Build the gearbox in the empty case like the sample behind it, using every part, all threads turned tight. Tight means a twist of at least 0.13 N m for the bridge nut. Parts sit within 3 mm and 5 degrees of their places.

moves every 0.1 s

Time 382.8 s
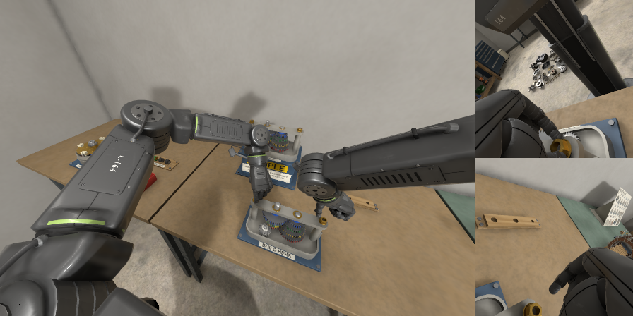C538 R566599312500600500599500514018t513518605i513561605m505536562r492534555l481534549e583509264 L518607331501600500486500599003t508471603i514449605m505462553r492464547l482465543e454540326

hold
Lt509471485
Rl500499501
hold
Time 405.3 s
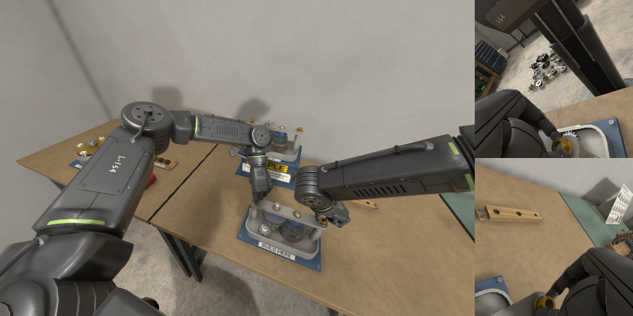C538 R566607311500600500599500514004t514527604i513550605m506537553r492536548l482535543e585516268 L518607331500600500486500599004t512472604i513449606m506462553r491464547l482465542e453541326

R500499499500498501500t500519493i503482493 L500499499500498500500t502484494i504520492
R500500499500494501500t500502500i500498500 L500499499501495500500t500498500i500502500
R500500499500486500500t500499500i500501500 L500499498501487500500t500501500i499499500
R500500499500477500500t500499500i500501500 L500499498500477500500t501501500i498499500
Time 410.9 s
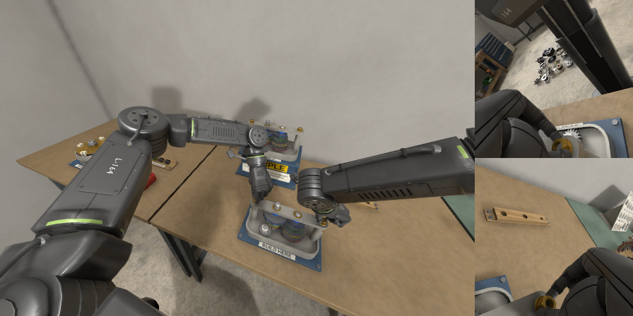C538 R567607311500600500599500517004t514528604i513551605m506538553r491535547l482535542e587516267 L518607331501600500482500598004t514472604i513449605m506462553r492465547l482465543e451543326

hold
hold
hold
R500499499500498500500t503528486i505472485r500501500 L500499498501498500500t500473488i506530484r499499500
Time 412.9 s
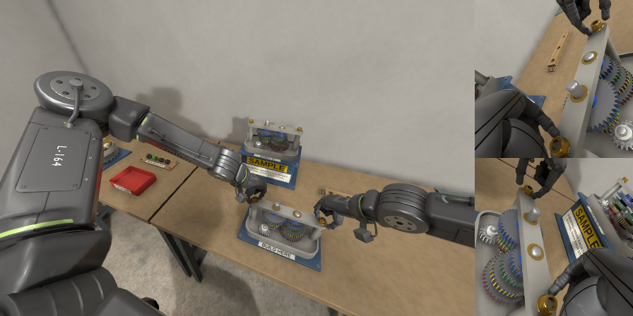C538 R567607312501600499447501585014t513520604i513559605m505536562r492534555l482532549e622535238 L518607331499600499415499447014t513479604i513441605m505463562r492467555l482467549e432526317

R501499500501451500500 L501498501501449499500
R501499499501443501500l500501501 L502499499501443499500
R500499498501436501500 L501499499500437500500e549499511
R498499499500433502500 L500500499500434500500e568479502
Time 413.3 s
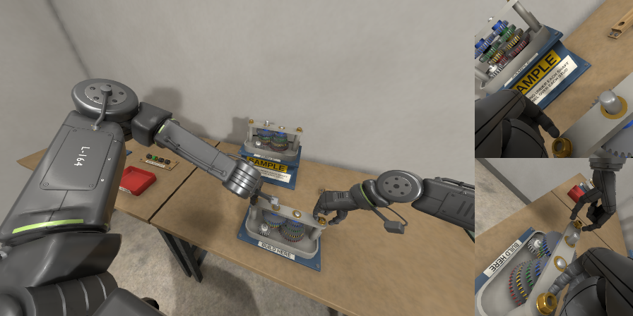C538 R567608312501600500405501530014t513520604i513559605m505536562r492534555l482533550e623546242 L518607331501600499471499404014t513479604i513442605m505464562r492467555l482467550e441529322

R497499499500434502500 L500500499500434501500e579464490
R497499499500437501500e473505544 L499499498501438501500e579460480
R498498498500448501500e472493539 L499498498501448501500e562473480
R499498498500468500500 L499498498501468501500
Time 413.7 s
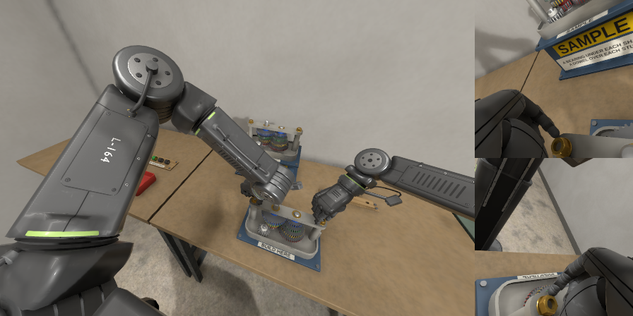C538 R566607312499600500409499459014t513520604i513559606m505536562r492534555l482533550e614549256 L518607331501600500541500409014t513479604i513442605m505464562r492467555l482467550e466517317

hold
L498499499
L498499499500499500500
hold
hold
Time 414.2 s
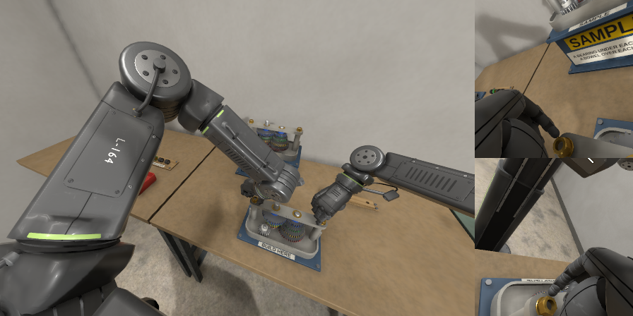C538 R566607312499600500411499454014t513520604i513559606m505536562r492534555l482533550e613548258 L518607331500600500547500412014t513479604i513442605m505464562r492467555l482467550e470516315

R499499500500502500500t500504500i500495500e498497501 L500500500500502500500t500497500i500503500e503498498
R498499500500505500500t500505500i500494500e499494500 L500500500500505500500t500496500i500504500e502495497
R498499500500513500500t500505500i501494500 L499500500500513500500e497494497
R499499499500522499500t500504500i501494500 L499499499500523500500t500497500i500504500
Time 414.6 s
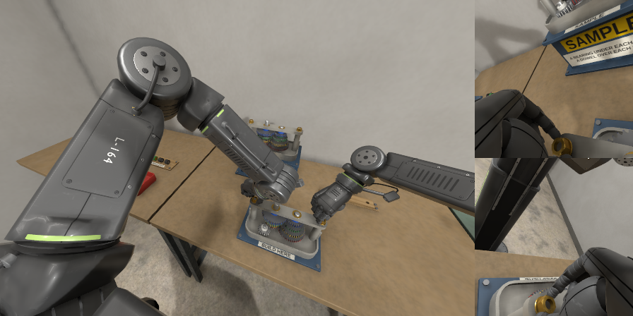C538 R566607312499600500408499460008t513525605i513554606m505536562r492534555l482533550e613546257 L518607331500600500541500409010t513476604i513445605m505464562r492467555l482467550e470515314

R500500498500539499500t500504500 L499499499500539500500t499497500i500504500
R500500499501554499500t500502500i500499499e521488465 L499500498500554500500i500504500e447513513
R500500499501563500500t501511496i502486495m500500499r500500499l500500499 L500500498500563500500t500497500i500501500e424534520
R499499500501564501500t503523490i504474488m500500497r500500497l500500498 L499499499500564499500t501490497i502512496m500500499r500499499l500500499e415549518
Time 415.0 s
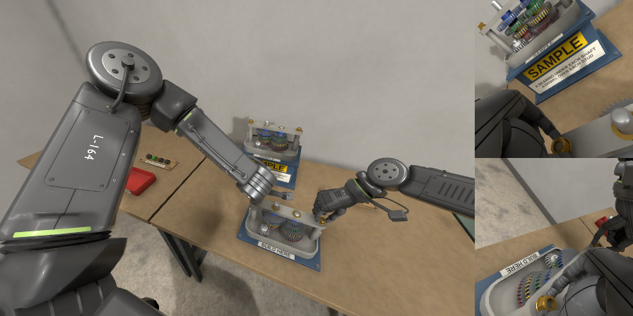C538 R566607312501600500402501517005t512527604i513553606m505537562r492534555l482533550e619542247 L518607331500600499483499401007t513474604i512445606m505463562r492467555l482467550e454518318

R499499500501554501500t504530484i506466481l501500498 L498499501501554499500t502479492i504524490m500500497r500500498l500500498e429545509
R499499499501542501500m500500497l501500498 L499499501501542499500t504471485i507532483r500500497l501500498e448537503
R500499499501533501500t504531484i505469482m500500497r500500498l501500498 L500499500501533499500m500500497l501500498e464528499
R501499499500530501500t505532484i505470483r500500498 L500499499500530499500t505474487i502527486m500500497r500500498l501499498e472523498
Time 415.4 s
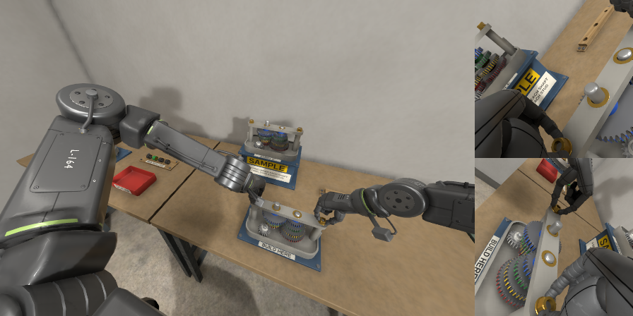C538 R566607312500600500428500569003t512527604i514550605m505537559r492534552l483533547e618529241 L518607331500600500431500427003t512472604i514448605m505463559r492466553l482467548e433532320

R501499499500529500500t506531484m500500497r500500498l500500498e476461508 L499499500500529499500t505471485i505529485r500500498
R500499498499528500500e488482503 L499499500500528499500m500500497r500500498l500500498e486506497
R499499498500528500500m500500497r500500498l500500498e507510497 L500499500500528500500i506530484r500500498l500500498
R500499498500528500500e517527495 L501499499500527500500m500500498r500500498
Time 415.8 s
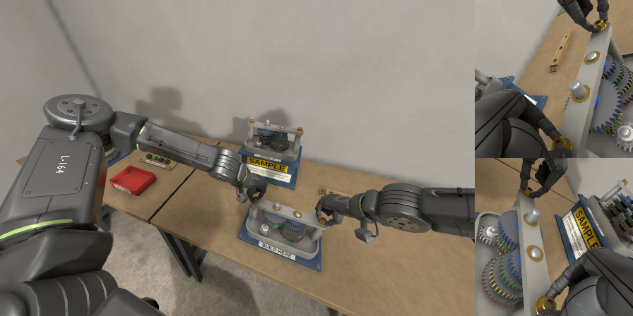C538 R566607312500600499455501589003t511528604i514551605m505537555r492533550l482533545e614520242 L518607331500600500410500456003t515471603i513448605m505463556r492467550l482467545e428535319

R501499499501529500500e518533497 L500499499500527500500m500500498r500500498l500500498e499498499
R501499499501534500500m500501498r500501498l500501499e515536502 L500499499500532500500e496515502
R500499499500541500500 L500499500500539500500e494535506
R500499499500547500500 L500499500500547500500m500499499r500499499l500499499
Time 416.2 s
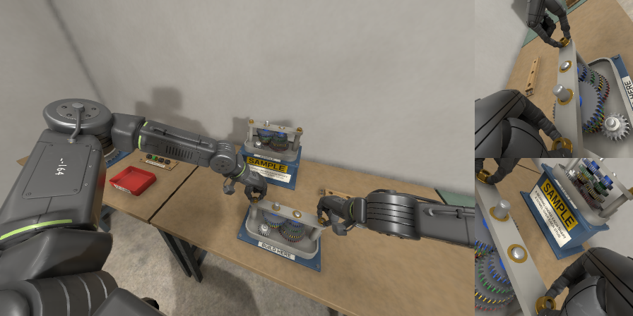C538 R566607312500600500495500600004t512528604i514551605m505538553r492534548l482534544e619531243 L518607331499600501400499494003t515471604i513448605m505463554r492467549l482467544e426539319

R500499499500555500500 L500499499500555500500
R500499499500561500500r500501499l500501499e465486544 L500499499499562500500
R500499499499566500500e445468550 L500499498499566499500
R500499498499567499500e431456547 L500499498499567499500t500471485m500500499r499499499l500499500e549512515
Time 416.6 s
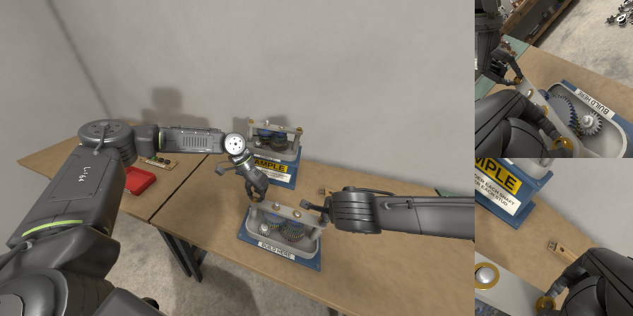C538 R566607312499600500562501579004t512527604i514550605m505538553r492535547l482535543e608527256 L518607331499600501421499562004t516471604i513448605m505462553r492466548l482466543e433550324

R500499498499564499500e428460539 L500499498499564499500e556494512
R500499498500558499500e437472529 L501499497499559500500e562469506
R500499498500540499500 L501498498500541501500e549465501
Rt507531484r499501500
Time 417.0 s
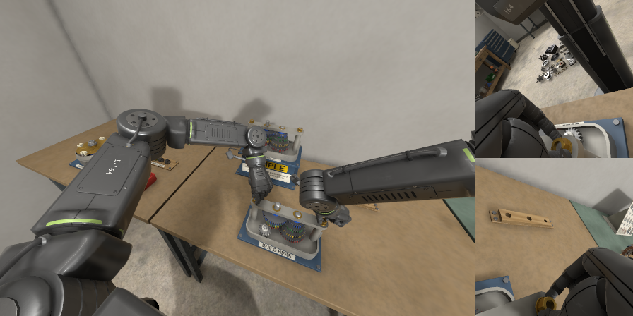C538 R567607312500600501598500520004t511527604i514550605m505538553r492535547l482535543e587516267 L518608331502600499481501598004t514471604i513448605m506462552r491465547l482465543e452543326

R500499498499507500500
hold
hold
R499499498500498500500t505526489i504475488 L500499498500498501500t501476489i504525488r500499500
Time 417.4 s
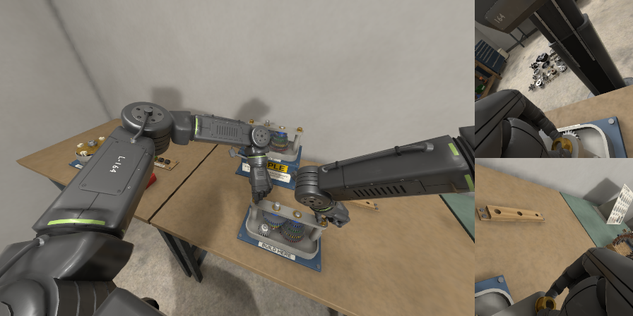C538 R566607312500600500599500514004t512527604i514550605m505538553r491536547l482535543e585516268 L518607331501600500486500599004t514471604i513448605m506462552r491465547l482465543e453541326

R500499498500495500500t502510497i501490497 L500499498500495500500t500490497i501510497
R500499498500487500500t500499500i500501500e503496496 L500499498500487500500t500501500i499500500r500501500
R500500498500477500500t500499500 L500499498500478500500t500501500i499499500r500501500
R500499498500461500500t499499500i500501500 L500500498500461500500t500501500i500498500
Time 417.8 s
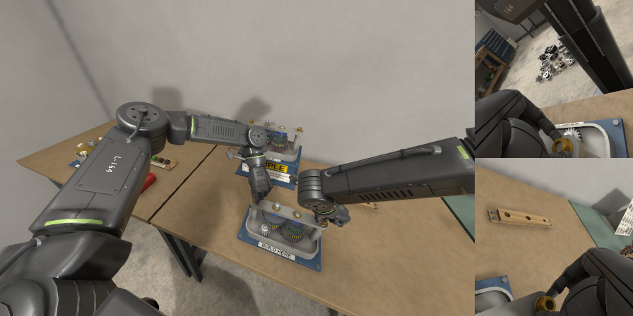C538 R566608312500600500596500528007t513525604i513553606m505538553r491536547l482535543e587515266 L518607331501600500472500596007t513474604i513447605m506462552r491465547l482465543e450541326

R500499498500446501500t499498500i500501500 L500500499500446500500t500501500i500498500e454503493
R499500498500437501500t500495500i500504500m500500501r500500501l500500501e557517466 L499499499500437500500t500505500i500495500m500500501r500500501l500500501
R499500497500434501500t500494500i500506500m500499504l501498502e573539458 L499499499500434500500t500505500i500495500m500501505r500501503l500502502e455493486
R501499498501436500500t500496500i499505499m500500505r500498505l501498503e573552453 L501499498500436500500i500495500m500500506l501503503
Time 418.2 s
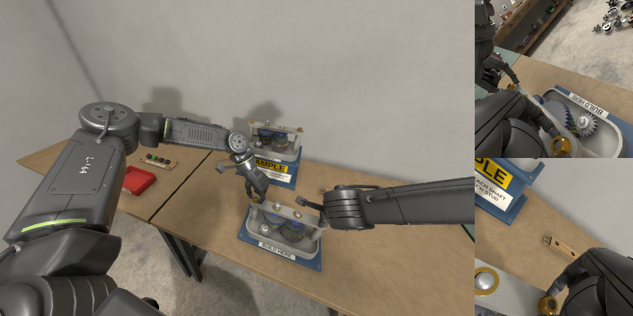C538 R566608312500600499553501585013t513521604i513557606m505537554r491536548l482535544e604519256 L518608331499600501415499553013t513478604i513442605m506463554r491466549l481465544e435539322

R503499499502439500500t500499500i499502499m500500505r500499503l501498503e560553452 L503499498500439499500i500498500m500500505r500501505l500501503
R503499499502449500500t500501500m500500505l500499504e541542460 L502498498500448498500i500501500m500500505r500500504l500500502e511445484
R503500499501459501500i500499500r500499503 L500498498500459498500m500501504l500500501e520450485
R501500499500467501500m500499503e513515482 L498498498499468499500r500499503l501500501e517468490
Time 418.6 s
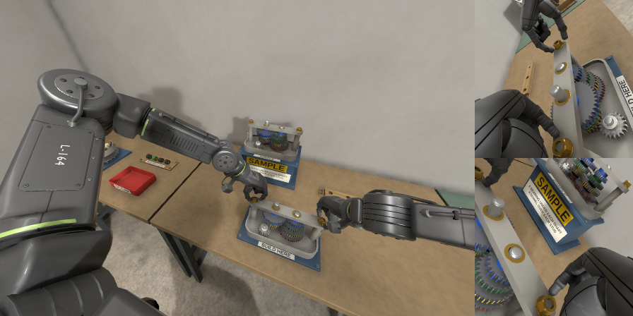C538 R566608312500600500489500599015t513520604i513559605m505537560r491534552l482532548e619533242 L518608332500600501401500489015t513480604i513441605m506463561r491466553l481467547e434523317

R500499500500471501500m500500502r500499503l501500501 L498499498499471499500r500500502l501500501
R499499500500471500500l501500501 L499499499500470500500l500500501
R499500500500465500500e502504498 L500500500500464500500l500500501
R499500500501459500500r500501501 L500498501501458499500l500500501
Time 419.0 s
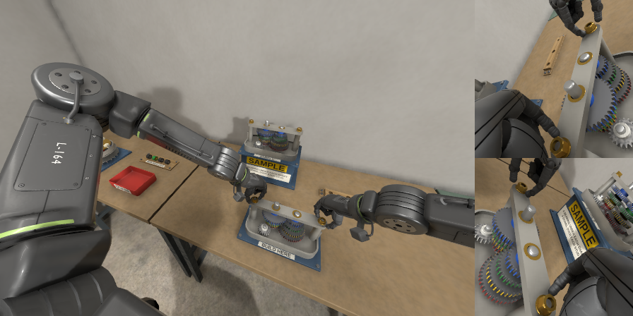C538 R566608312501600499453501588015t513520604i513559605m505537562r491533554l482532549e622535239 L518608331499600499412499453015t513480604i513441605m506464562r492466555l482467548e434524317

R500499500501452500500 L501498500501452499500l500500501
R501499499501444501500 L501498500501444499500l500500501e532506511
R500499498500437501500 L501499499500438499500
R498499498500433502500 L501500499500434500500e563487505
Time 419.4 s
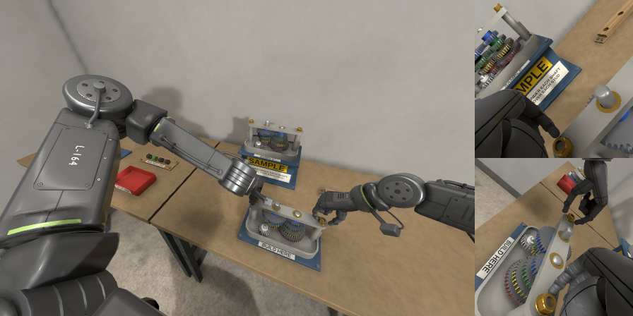C538 R567608312502600499409502541015t513520604i513558605m505537562r491534555l482532550e623545242 L518607331501600500459500409015t513480604i513441605m506464562r491466555l482467549e442527321

R498498499500433502500 L500500498500434500500l501500501e575472493
R497499499500437501500e473507544 L499500499501437501500e578464482
R498499498500446501500e472494540 L499499498501446501500e567468477
R498498498500466500500 L499498498501466501500
